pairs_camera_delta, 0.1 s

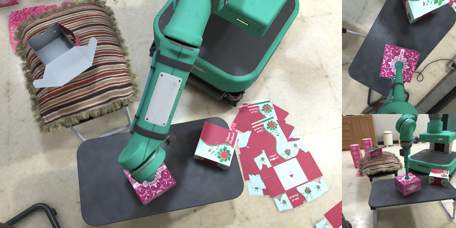R -67 200 934, -1 35 94, 83 53 -19, 0. Camera 1285, 1 -34 -94

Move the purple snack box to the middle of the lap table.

position x=+18 y=-26 z=+13 rotation rx=+0.6 ry=+0.3 rz=+0.0
